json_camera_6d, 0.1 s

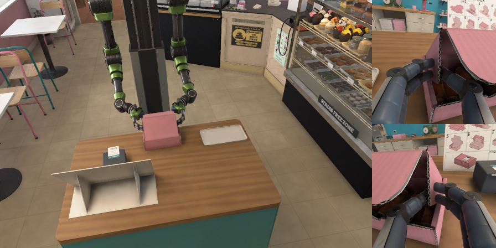R -255 18 1648, 42 70 -58, -90 30 -31, 0, tips 0 -8 145, 12 7 144, -12 7 146. L -58 -12 1668, -8 76 -64, -100 -2 9, 0, tips 0 8 145, 12 -7 145, -12 -7 146. Base. Camera 1123, -4 -79 -62
{"right": {"position": [-0.255, 0.018, 1.648], "rotation": [0.042, -0.654, -0.755, -0.905, 0.296, -0.307], "gripper": 0.000, "thumb": [0.000, -0.008, 0.145], "index": [0.012, 0.007, 0.144], "middle": [-0.012, 0.007, 0.146]}, "left": {"position": [-0.058, -0.012, 1.668], "rotation": [-0.052, -0.644, -0.763, -0.996, -0.025, 0.089], "gripper": 0.000, "thumb": [0.000, 0.008, 0.145], "index": [0.012, -0.007, 0.145], "middle": [-0.012, -0.007, 0.146]}, "base": [0.000, 0.000, 0.000]}

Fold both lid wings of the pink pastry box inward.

{"right": {"position": [-0.254, 0.018, 1.649], "rotation": [0.046, -0.652, -0.757, -0.903, 0.297, -0.311], "gripper": 0.000, "thumb": [0.000, 0.012, 0.134], "index": [0.012, -0.007, 0.138], "middle": [-0.012, 0.000, 0.143]}, "left": {"position": [-0.058, -0.011, 1.668], "rotation": [-0.051, -0.646, -0.762, -0.996, -0.024, 0.087], "gripper": 0.000, "thumb": [0.000, 0.002, 0.142], "index": [0.012, -0.002, 0.144], "middle": [-0.012, -0.004, 0.145]}, "base": [0.000, 0.000, 0.000]}
